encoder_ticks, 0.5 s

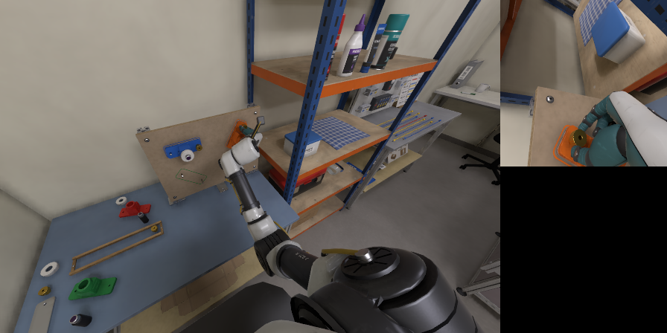R joints 28 3 95 -35 -60 147, 638 -348 1181, 100 -1 0, -1 -87 -50, 11, tips 13 29 125, 16 64 126, 7 44 73, -9 40 66, -21 40 60. Torso joints 434. Base. Head -30 42. Camera 66 -45 1544, 64 -37 -67, -50 -87 0
2370,2079,3131,1650,1363,3719,11,13,29,125,16,64,126,7,44,73,-9,40,66,-21,40,60,434,0,0,2048,1708,2525

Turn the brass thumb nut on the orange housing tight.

2370,2079,3132,1651,1362,3719,11,1,30,125,29,64,126,7,44,73,-9,40,66,-21,40,60,434,0,0,2048,1709,2525
